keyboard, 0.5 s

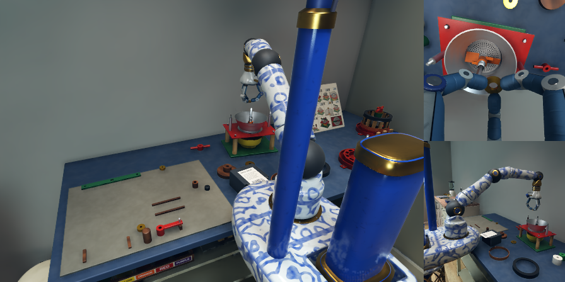R 178 417 1198, 1 100 -1, -99 1 12, 19, tips 0 -19 132, 15 9 132, -15 9 132. Base. Camera 686, 0 47 88, 100 0 0

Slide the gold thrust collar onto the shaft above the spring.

> d20 r5 w29 x15
